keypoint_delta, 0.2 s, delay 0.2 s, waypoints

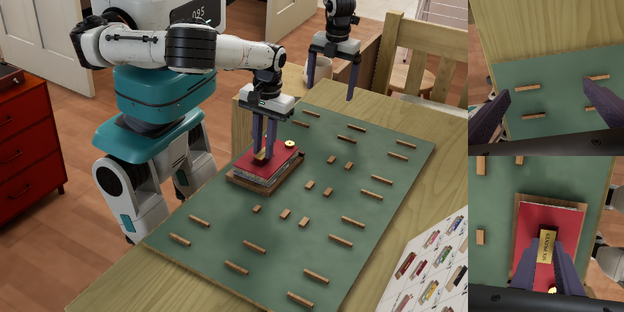R 85 758 1078, -1 100 0, -84 0 55, 23. L 296 738 1369, 0 100 0, 84 0 -55, 117. Base. Camera 844, 1 58 81, 100 -1 0

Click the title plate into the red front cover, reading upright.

R500504500493500506508500495 L500500500500500501499500499 B500500500
